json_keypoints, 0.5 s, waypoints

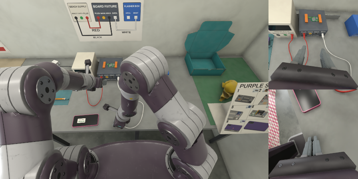R 279 86 22, 7 36 -93, 98 -19 0, 7. L 479 168 152, 62 -16 -77, -26 -97 0, 50. Base. Head -3 54. Camera 14 -2 712, 58 -3 -81, -5 -100 0
{"right": {"points": [271.5, 43.3, 134.2, 266.3, 88.7, 22.4, 292.7, 83.5, 22.3]}, "left": {"points": [404.7, 187.8, 243.9, 470.0, 134.1, 151.7, 488.1, 202.1, 151.8]}, "base": [0.0, 0.0, 0.000], "head": [-0.050, 0.949]}

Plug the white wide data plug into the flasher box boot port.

{"right": {"points": [326.0, 11.7, 178.4, 321.8, 67.1, 71.5, 338.0, 56.3, 67.1]}, "left": {"points": [404.5, 187.5, 244.0, 469.8, 133.8, 151.8, 487.9, 201.9, 151.9]}, "base": [0.0, 0.2, 0.000], "head": [-0.048, 0.949]}
